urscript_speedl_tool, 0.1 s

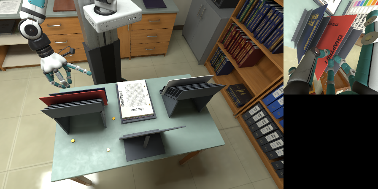R -305 599 458, 33 90 -28, -19 -23 -95, 18, tips 0 -17 147, 113 -37 129, 10 14 147, -10 14 147, -111 -36 131. Base. Camera 978, 6 82 57, 100 -8 0

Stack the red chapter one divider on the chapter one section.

speedl(in_tool([-0.036, 0.146, -0.079, -0.21, -0.21, -0.65]), a=5)
rq_move(226)
set_thumb([0.000, 0.000, 0.000])
set_index([0.000, 0.000, 0.000])
set_middle([0.000, 0.000, 0.000])
set_ring([0.000, 0.000, 0.000])
set_little([0.000, 0.000, 0.000])
set_base([0.000, 0.000, 0.00])
